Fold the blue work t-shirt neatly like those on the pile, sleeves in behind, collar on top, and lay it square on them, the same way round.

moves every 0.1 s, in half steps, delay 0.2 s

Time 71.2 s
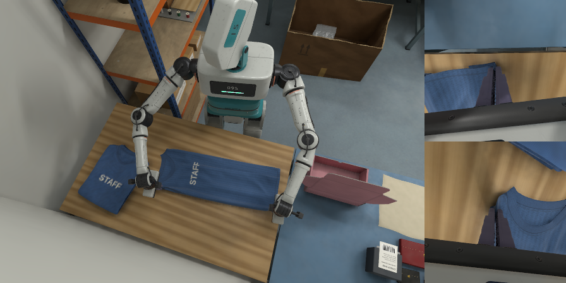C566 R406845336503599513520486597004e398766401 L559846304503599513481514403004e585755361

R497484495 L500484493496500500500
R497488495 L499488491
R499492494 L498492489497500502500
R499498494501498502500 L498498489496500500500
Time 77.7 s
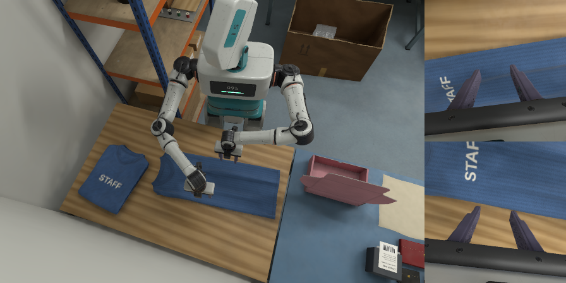C566 R470816318500600500598500482064e428757380 L501821366500600500598500479063e571729359

hold
R502502499 L500502500
R508510497 L495508503
R516520495 L489516505
R520528495 L487522506
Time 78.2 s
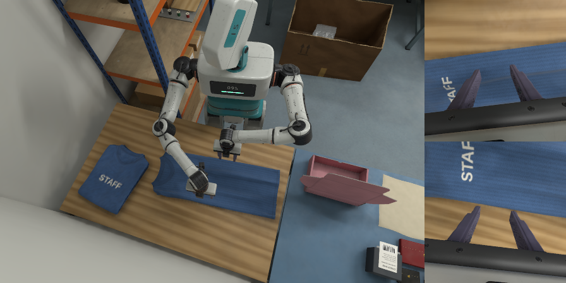C566 R471816318500600500598500480064e429757380 L500821367500600500598500481063e570729359

R521532496 L485526507
R523538495 L484530508e478512499
R523542495 L484534508e478516499
R518546496 L487538506e478522499
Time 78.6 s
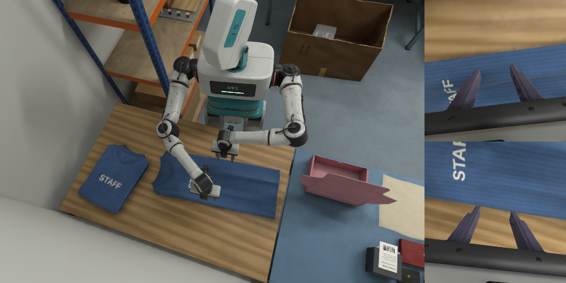C566 R475823317500600500598500480064e433759379 L497827368500600500598500481063e567732359

R517546497 L487540506e481520500
R515548498 L490538506
R512548497 L493538504
R508544497 L495538503
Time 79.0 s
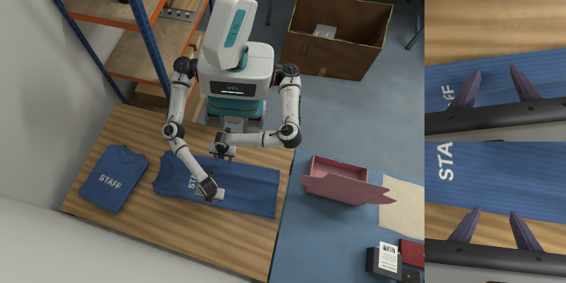C566 R480833316500600500598500480064e438763379 L494835370500600500598500480063e562736359

R506542499 L497536502
R503536498 L497530499
R502530499 L498526501
R502518499 L500516500
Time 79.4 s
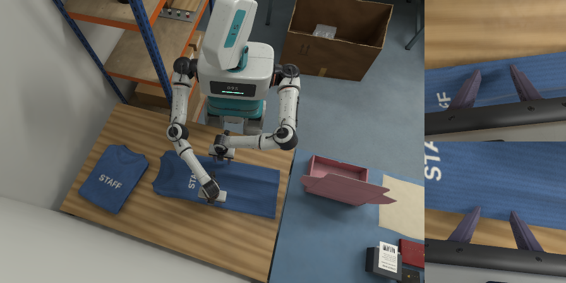C566 R481843316500600500598500480064e442767379 L493843370500600500598500480063e559741359

R500506500500502500497
R498500501500502500509
hold
hold
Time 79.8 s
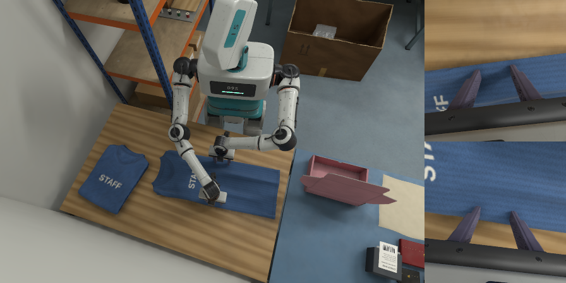C566 R481846315500600500598500480064e444768380 L493846370500600500598500480063e558743359

hold
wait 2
L500502500502500499500
R500504500
R502506499 L501504502
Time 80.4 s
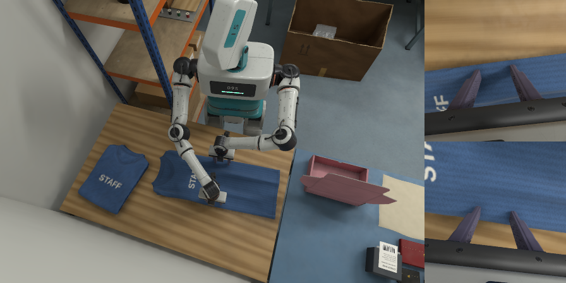C566 R481846316500600500598500480063e444769380 L493846371500600500598500480063e558743359

R500508500 L501506502
R500508500 L500506500
R500506500 L500506500
R500506500 L500506500
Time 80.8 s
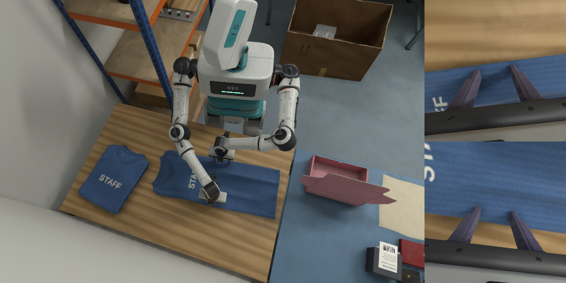C566 R481847316500600500598500480063e444769380 L493847371500600501598500480063e558744359

R500506500 L500506500
R500508500 L500506500
R500508500 L500506500
R500508500
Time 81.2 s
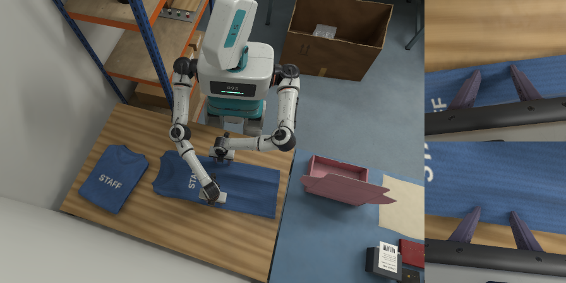C566 R481848316500600500598500480063e445769380 L493848371500600501598500480063e558745359

R500508500 L499504498
hold
R500508500
hold
hold
L500504500
hold
L500506500
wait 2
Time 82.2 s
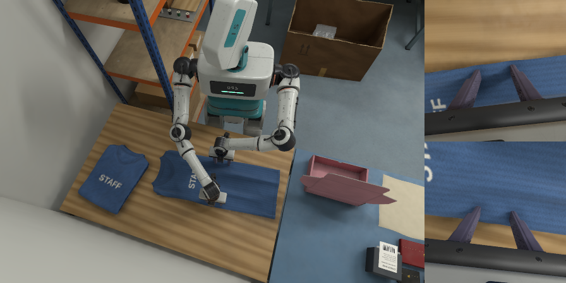C566 R481849315500600500598500480063e445770380 L493849371500600500598500480063e557746359

hold
R500508500500500500492 L500506500501502502490
L500506500501500502490
L500506500500500500490
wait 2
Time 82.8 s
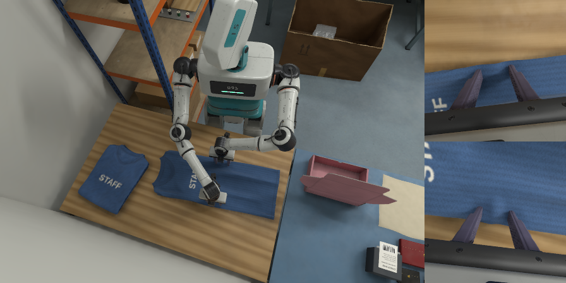C566 R481849315500600500598500480056e445770380 L493849371500600500598500480054e558746359

hold
R500508500500500500491 L500508500502500499493
hold
L500506500
hold
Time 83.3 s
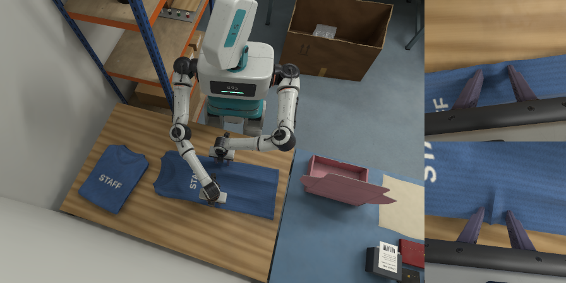C566 R482849315500600500598500480047e445770380 L493849371500600500598500480054e557746359

hold
hold
R498508501500500500492 L502508499500500500492
hold
L502506499
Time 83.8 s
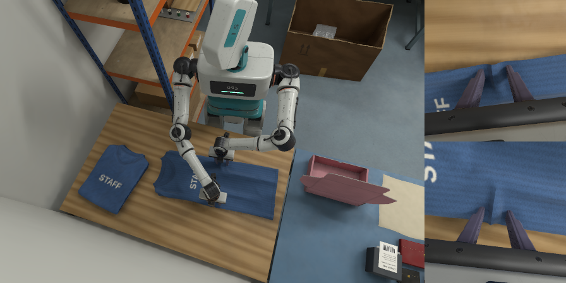C566 R482849315500600500598500480047e445770380 L492849371500600500598500480039e557746359

hold
hold
L502508499
R498510501500500500492 L502508499500500500492
hold
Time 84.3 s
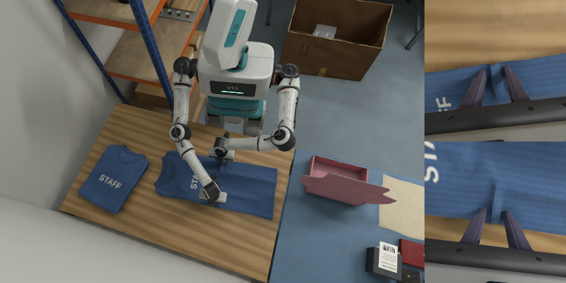C566 R482849315500600500598500480039e445770380 L492849371500600500598500480039e557746359

R498508501 L502508499502500499492
hold
hold
L503506501500500500500
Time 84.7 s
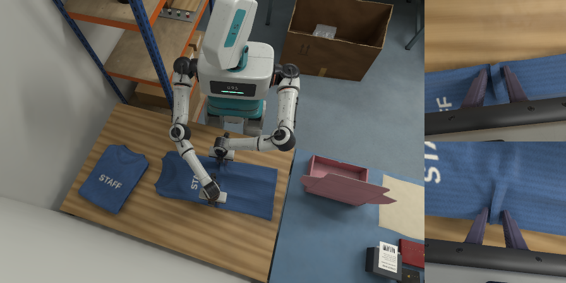C566 R482849315500600499598500480032e445770380 L492849371500600500598500480032e557746359

R498508501502500499491 L503506501500500500490
L502508499500500500490
L502508499500500500490
hold
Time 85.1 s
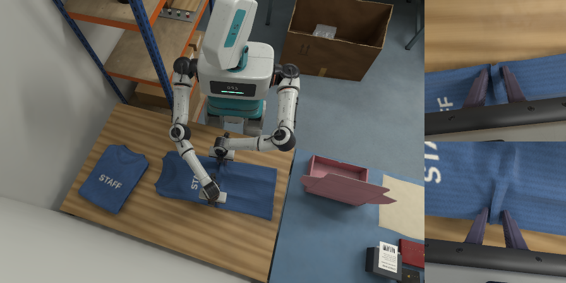C566 R482849315501600500598499480031e445770380 L492849371500600500598500480032e558746359

hold
L503508501502500499500
R500510500501500502492 L503508501502500499493
hold
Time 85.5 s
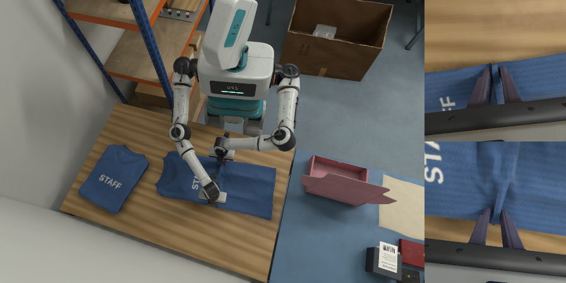C566 R481849315501600500598499480023e445770380 L492849371500600500598500480022e558746359

R500508500500500500500
hold
R499508503500500500492 L502508499502500499492
hold
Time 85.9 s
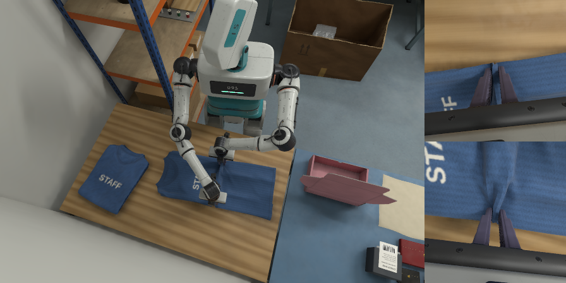C566 R481849315500600500598500480016e445769380 L492849371500600500598500480016e558746359

R498510501
hold
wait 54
R499498503 L504494500499500498500
R498486504503502501500 L506480499
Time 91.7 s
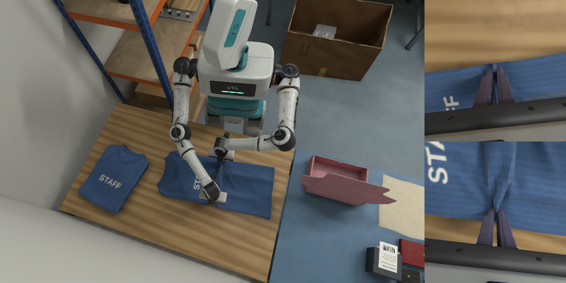C566 R482849315500600499598500480007e445770380 L492849371500600501598501480008e558746359

R498474501 L503470498
R500466500 L501466502
R500462500 L501464502
R499460498 L500462500
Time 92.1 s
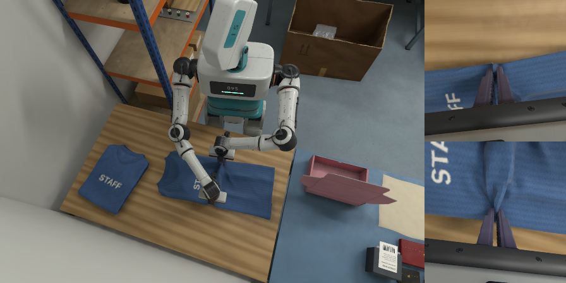C566 R481846316500600501598500479007e444768380 L493845370500600500598500480008e559743359

R500458500 L500460500
R500456500 L502456499
R500454500 L501454502
R500452500 L500452500
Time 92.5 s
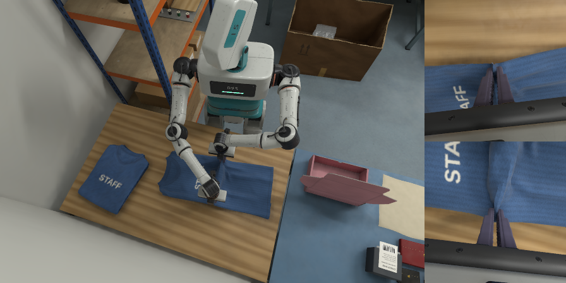C566 R481838316500600500598500479007e441765379 L493838371500600500598500480008e560738359

R500450500 L498450501
R500448500 L500448500
R499446498 L500448500
R500446500 L501446502
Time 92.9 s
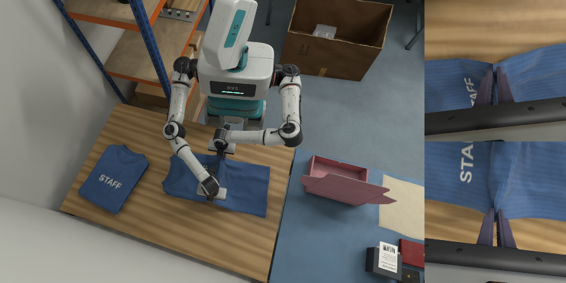C566 R481826316500600500598500479007e440760378 L493826371500600500598500480008e562732359

R500446500 L500446500
R500444500 L500444500
R500444500 L501444502e505464508
R500444500 L501444502
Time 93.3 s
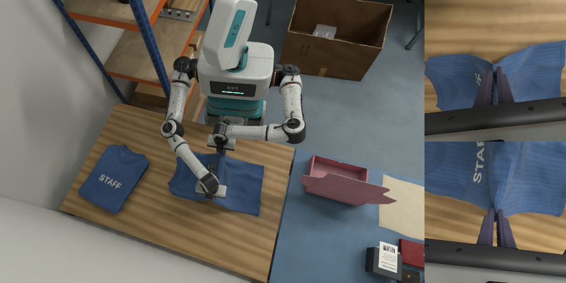C566 R481814315500600500598500479007e439754377 L493814371500600500598500480008e565726360

R500444500 L500444500
R500444500 L500444500
R502444499 L500444500
R500444500 L500444500
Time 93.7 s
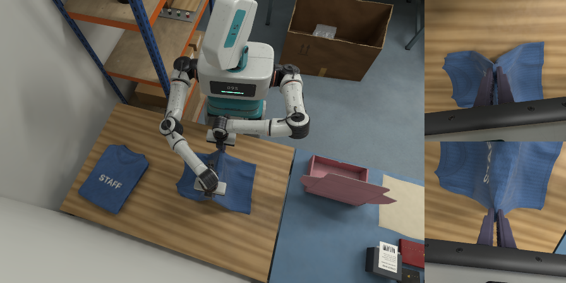C566 R481802315500600500598500479007e439748376 L493801371500600500598500480008e566719362

R500446500 L500446500
R500446500 L500448500
R500448500 L500450500
R500450500e508460502 L500448500
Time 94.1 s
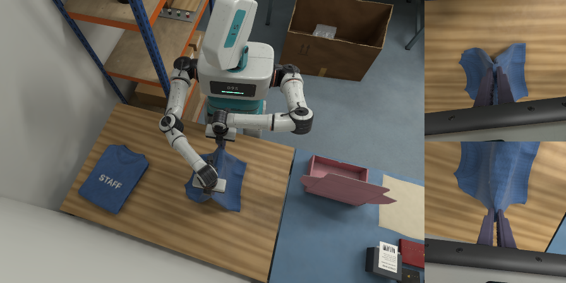C566 R481789315500600501598500479007e441741376 L493788371500600500598500480008e568713364

R499452503500502500500e501456506 L503450501499502498500
R497452507500504500500e499458506 L507454503499506498500
R493456511500508500500e492464505 L511456510500510500500
R492458517500514500500e484466508 L518458510500512500500
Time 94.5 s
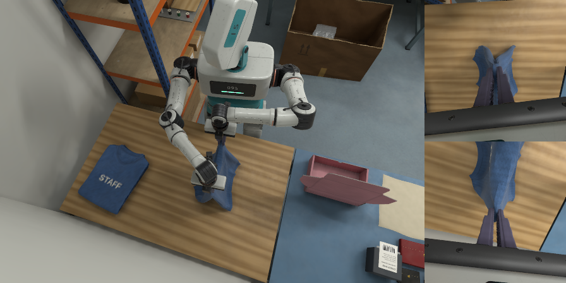C566 R481778316500600500598500479007e442732376 L494777371501600500598499480008e568708366

R490460522500516500500e479468508 L522462512500516500500
R489462524502518499500e477466512 L524464511500518500500
R488466526502520499500e472468515 L526466515500520500500
R489470531500522500500e467470516 L528472515502522499500
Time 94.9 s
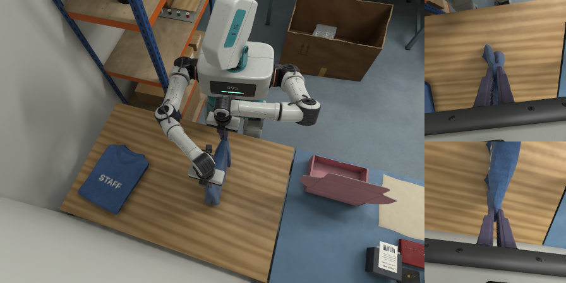C566 R479768319500600500595500470007e439725378 L497768373500600500596500470008e572705367

R489478535500524500500e462472519 L530478514502524499500
R487488536502524499500e461476520 L530488514500524500500
R487494539502526499500e459478521 L532494513499526498500
R489498542502526499500e458478524 L532498513499528498500
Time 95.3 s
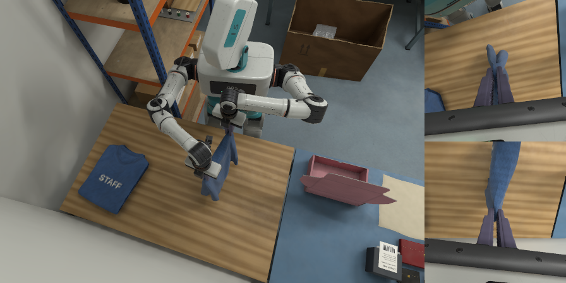C566 R477762326500600500589500454007e432718381 L503762376500600500589500455008e577703368

R489500547502528499500e458484524 L532500513500528500500
R488500550500530500500 L533500512502528499500
R488500550501530502500 L532500510502530499500
R490498551502530499500 L531500509502530499500
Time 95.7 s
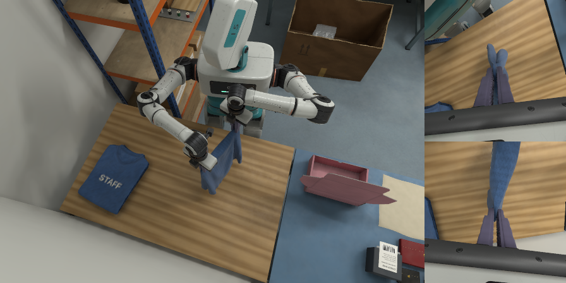C566 R474761335501600500578500437007e422713386 L510761379500600499578499437008e584705369

R492498555502530499500 L531500509500530500500
R493500556502530499500 L530500510500530500500
R495500557503530501500 L528500506500530500500
R495498557503530501500 L526500505502530499500
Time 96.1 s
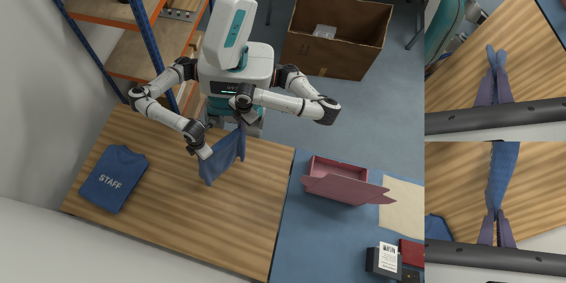C566 R472761347501600500561499421007e414712391 L517761381500600499562500421008e590708368

R497498556502530499500 L525500506502530499500
R500500557500530500500 L524500504499530498500
R501500558501530502500 L521500503499530498500
R502500556503528501500 L518500503500528500500e520498509
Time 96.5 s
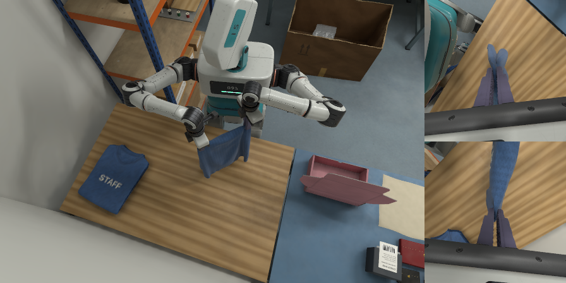C566 R471761359501600500542499409007e407710397 L523761383500600500542500409008e595711368

R503500554502526499500 L515500502500526500500e526488515
R503500554502526499500 L514498500500526500500e518494510
R506498551502526499500 L513498501502526499500e514504503
R506498548502524499500e494474525 L513500501502524499500e508508502
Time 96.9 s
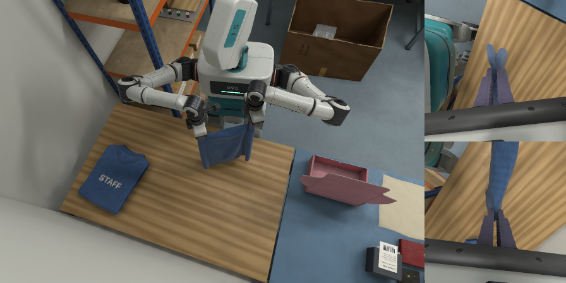C566 R471762372500600500521500402007e403708401 L527761383500600499521499402008e599711370

R507500545502522499500e498464532 L510500501500522500500e506510499
R508500542500520500500 L508500502500520500500e506508499
R507500538500518500500 L506500501500518500500
R507500534502518499500 L504500500500516500500e506496506
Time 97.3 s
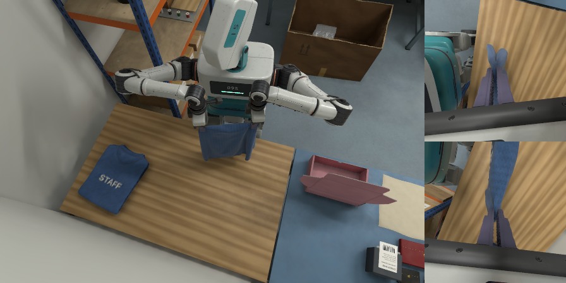C566 R473761382501600500502500400007e401703407 L530761384500600500502500400008e601713371

R506498529503514501500e505468527 L504500500500514500500
R505498523501510502500e512450542 L504498502500512500500e507490507
R504498514500506500500e507466531 L503498501500508500500
Re500490512
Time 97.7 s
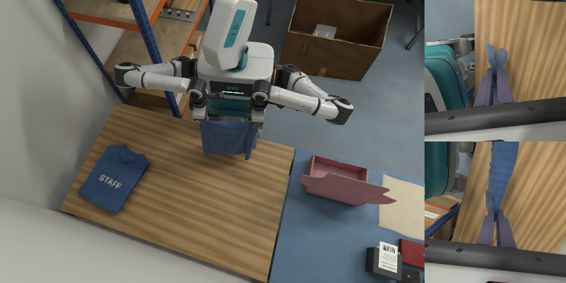C566 R474762389501600500490500400007e402698412 L531761384500600500491500400008e603713371

hold
hold
hold
hold
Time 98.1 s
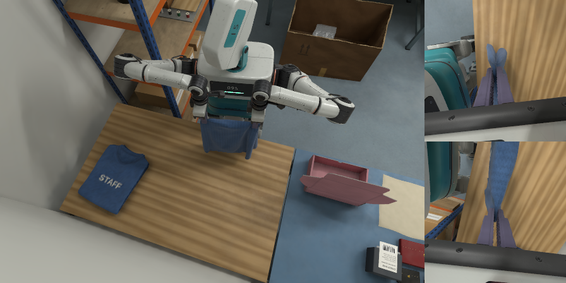C566 R474761392500600500487500401007e403693416 L531761384500600500486500401008e603712372

hold
R500500500500502500500
hold
hold
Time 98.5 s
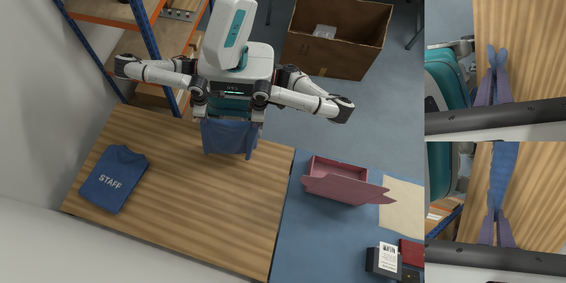C566 R474761392500600500487500401007e403693416 L531761384500600500486500401008e603712372

hold
hold
hold
hold
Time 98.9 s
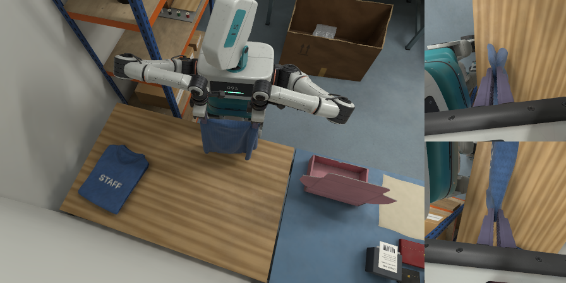C566 R474761392500600500486500401007e403693416 L531761384500600500486500401008e603712372

hold
hold
hold
hold
